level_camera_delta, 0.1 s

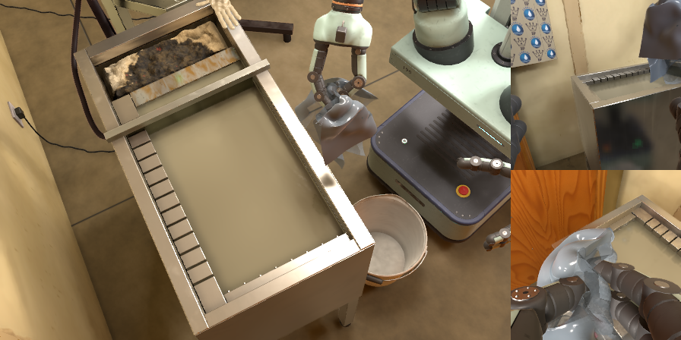R 55 1034 657, -18 72 -67, -97 0 26, 0, tips 0 -10 177, 15 4 179, -15 6 179. L 351 1166 473, -99 7 -14, -14 5 99, 152, tips 0 92 177, 15 -91 178, -15 -91 178. Camera 2170, -9 90 44, 100 10 0

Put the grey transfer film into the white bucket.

R550527500502491499501t500527484i500478488m500477488 L500500500500500500500
